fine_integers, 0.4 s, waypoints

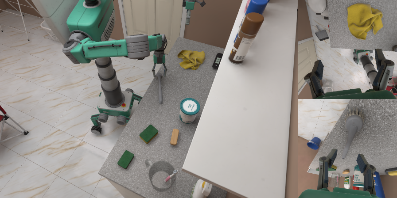R 452 -158 90, 9 -46 -88, 98 19 0, 53. L 594 220 257, 0 0 -100, 0 -100 0, 116. Base. Camera 543 -991 1029, -11 56 -82, 99 16 -3
45184,-15843,9023,17377,21085,-4304,5340,59369,21997,25731,-31408,-4,31,11598,0,0,0

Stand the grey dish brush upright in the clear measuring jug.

45254,-15542,6578,17479,21063,-4262,5340,59380,22039,25713,-31406,-2,14,11600,-2,56,1
